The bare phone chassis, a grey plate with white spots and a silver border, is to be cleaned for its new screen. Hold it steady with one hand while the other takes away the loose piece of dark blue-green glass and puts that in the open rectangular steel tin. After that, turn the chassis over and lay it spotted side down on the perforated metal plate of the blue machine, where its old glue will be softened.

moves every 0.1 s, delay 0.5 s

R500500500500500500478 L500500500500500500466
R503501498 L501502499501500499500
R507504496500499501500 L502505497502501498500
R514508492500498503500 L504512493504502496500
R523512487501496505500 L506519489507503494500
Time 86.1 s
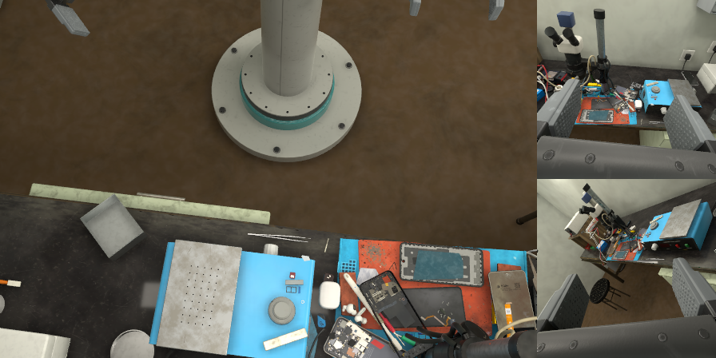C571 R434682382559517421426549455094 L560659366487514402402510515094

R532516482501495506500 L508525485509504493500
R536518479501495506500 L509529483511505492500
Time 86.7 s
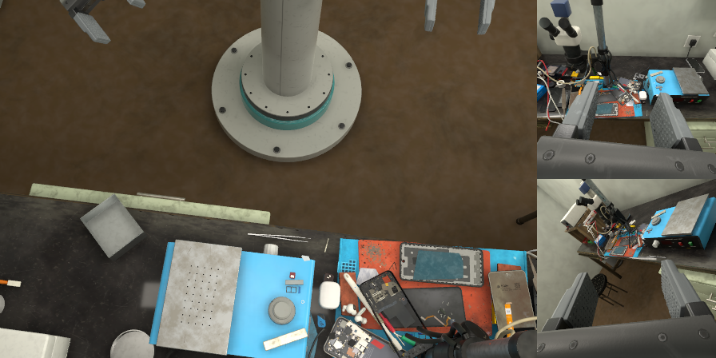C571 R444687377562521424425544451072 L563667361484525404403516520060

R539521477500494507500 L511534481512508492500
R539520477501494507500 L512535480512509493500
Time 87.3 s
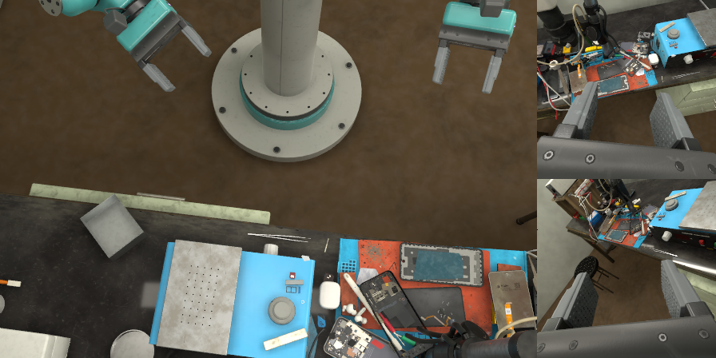C571 R470700362567532433426533441072 L570688349477552418413526541060

R539520477501494507500 L512536479509512497500
R539520477501494507500 L513536479508513497500
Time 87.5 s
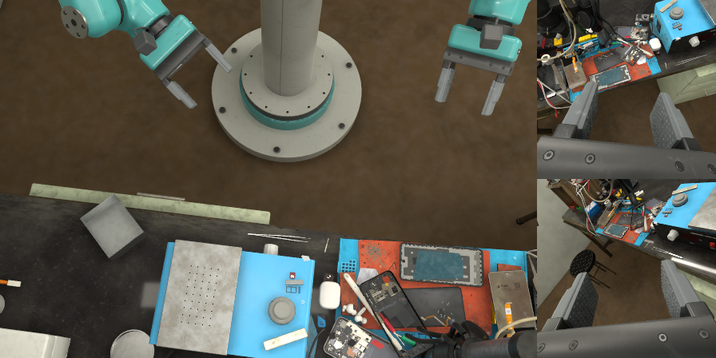C571 R479705357568537437427529438072 L573696344474560425417526549060

R538520478501494507500 L512535479507513498500
R539520478500494507500 L512535479507513498500
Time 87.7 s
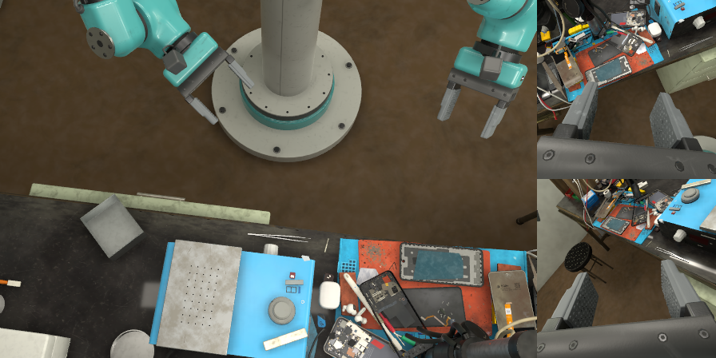C571 R488709352569541440428526435072 L576704339470568433423525559060

R539520477501494507500 L512535479506514499500
R538520478501494507500 L511535479506514499500
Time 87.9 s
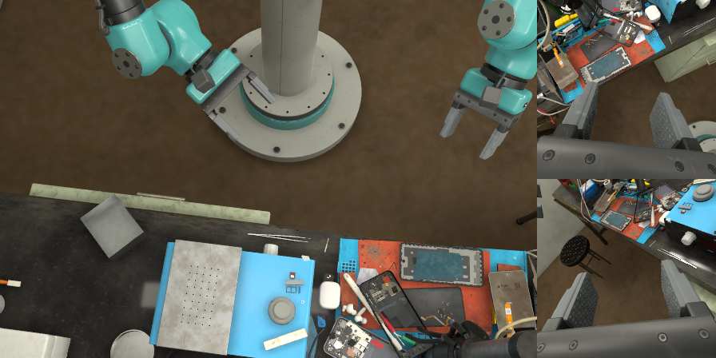C571 R497714347569545444430522432072 L578713335466573441430522568060

R539520478501494507500 L511535479505514499500
R539520477501495508500 L510535480504514500500
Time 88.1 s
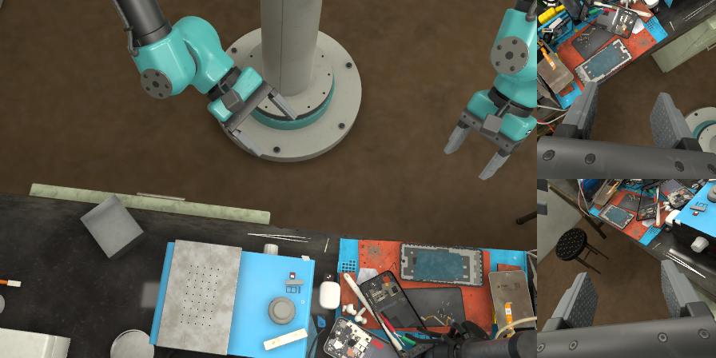C571 R505718342569549447432519429072 L581720330461576448437519575060

R539520477500495508500 L507534481504515501500
R538520477500494507500 L502535482504515501500
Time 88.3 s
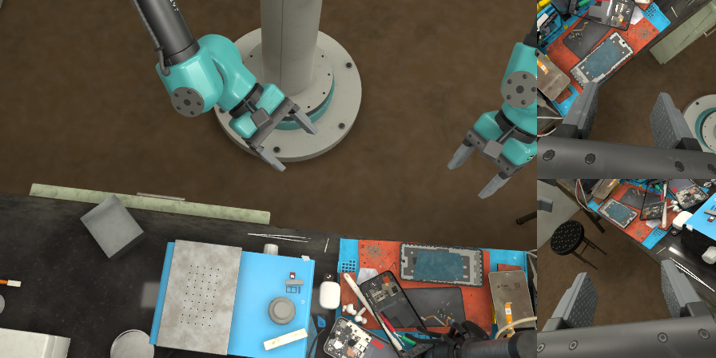C571 R514723337569553451435516426072 L584728326457579457446516583060

R537520478501494507500 L496531486503514501500
R537521478501494508500 L493527489503513501500
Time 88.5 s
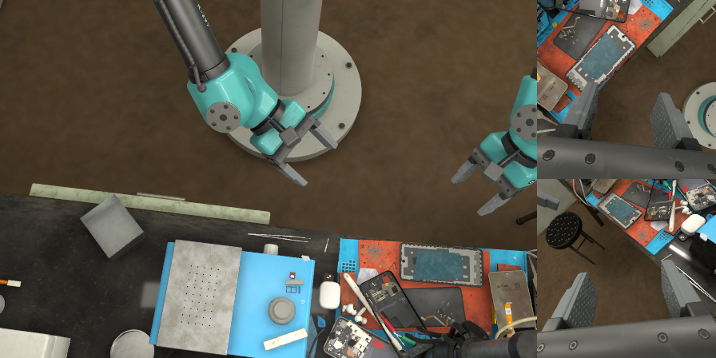C571 R523727333568557455438513423072 L586736321453581465456512589060

R536523477501495508500 L492520492502511501500
R533525477501495508500 L494513495501507500500
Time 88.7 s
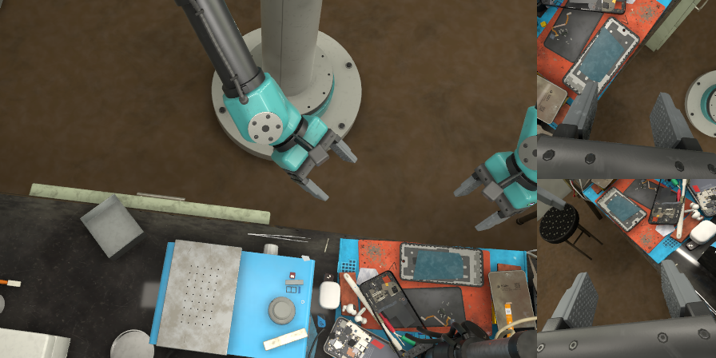C571 R532732328567561457440509420072 L588744317449582473466509594060

R528527479501495507500 L497507497500503500500
R521527481500495506500 L498503499500501500500
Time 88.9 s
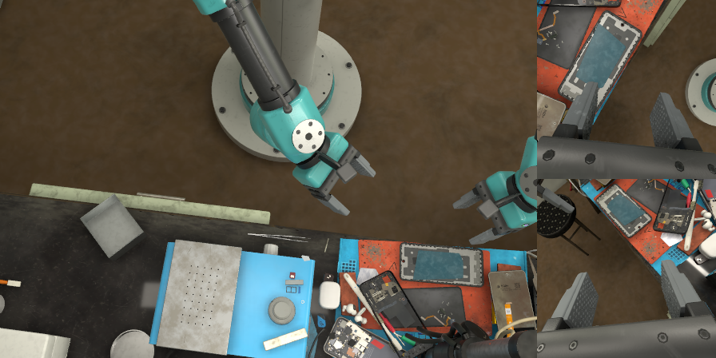C571 R540736323565565461444507418072 L588751314446582481476507597060

R513522485500497505500
R507516491500498503500
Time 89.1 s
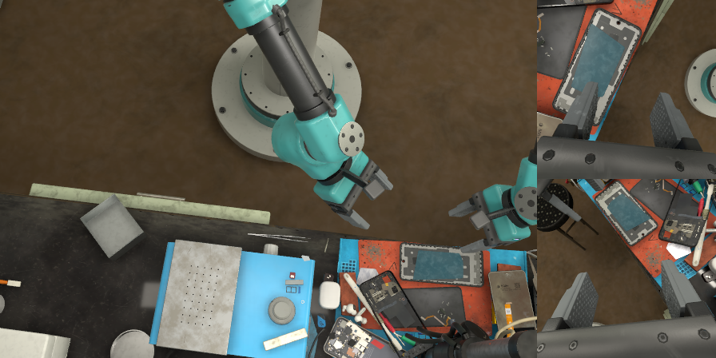C571 R548741318563569464447504415072 L586755312444582488485504599060

R503509495
hold
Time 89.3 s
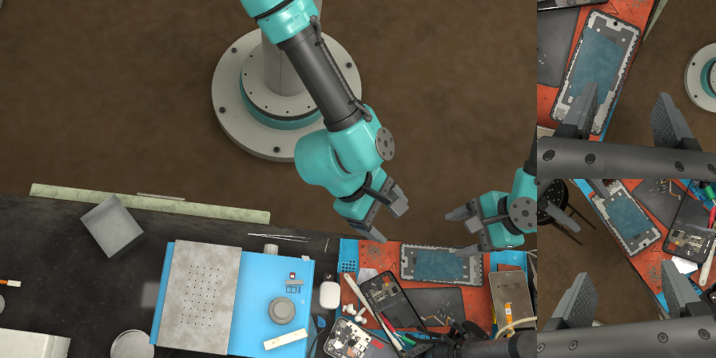C571 R555747313561572468451502413072 L585757311444582490488504599060

hold
hold
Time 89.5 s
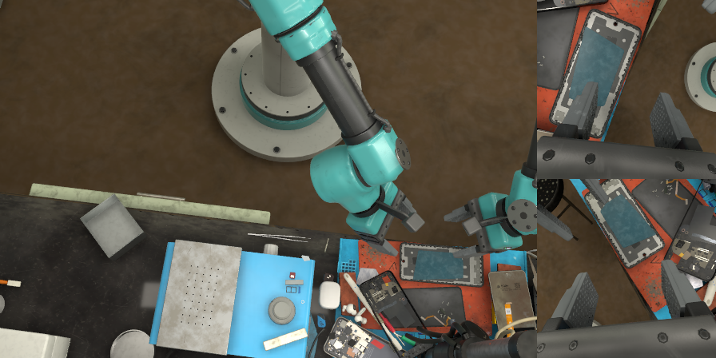C571 R558752310559575469453500412072 L585757311444582490488504599060

L501503500
L501507501500501500500
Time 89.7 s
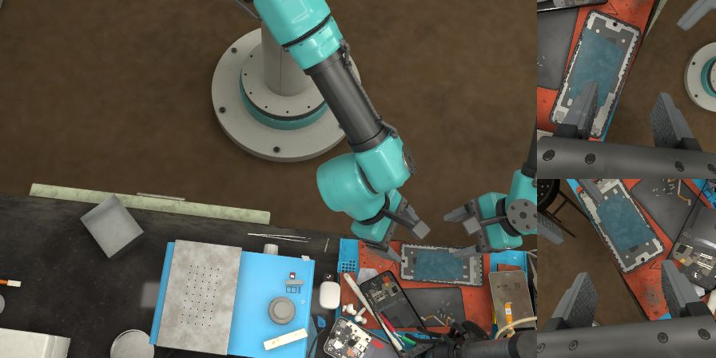C571 R559754309558575470454500411072 L585757311444582490488504599060

L500512501500502500500
L500513501500502500500
L499511501
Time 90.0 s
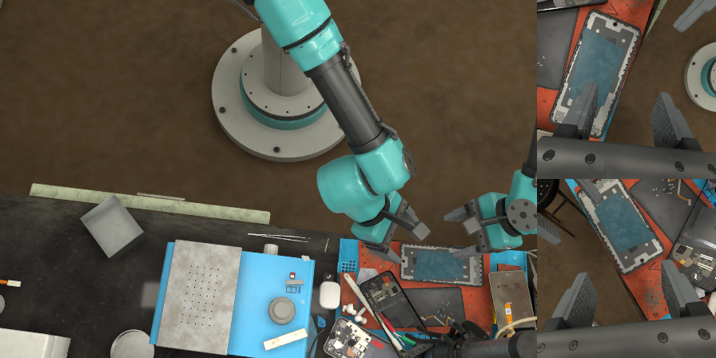C571 R559754309558575470454500411072 L585757311444582490488504599060

L499507500
L498505500
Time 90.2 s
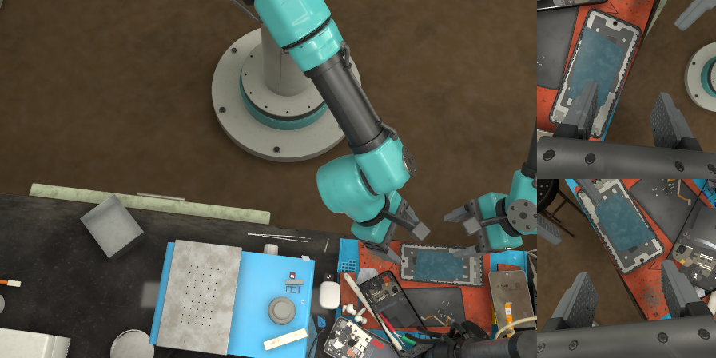C571 R559754309558575470454500411072 L585759311444582490489504599060

L499504500
L499504500500501500500
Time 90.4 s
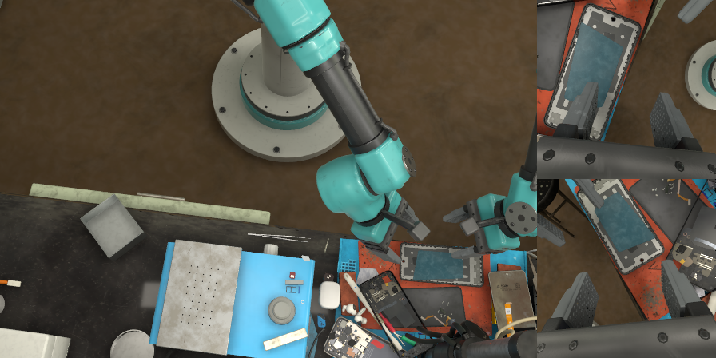C571 R559754309558575470454500411072 L585762312443582491490504599060

L498504501501503500500
L497504502501507500500
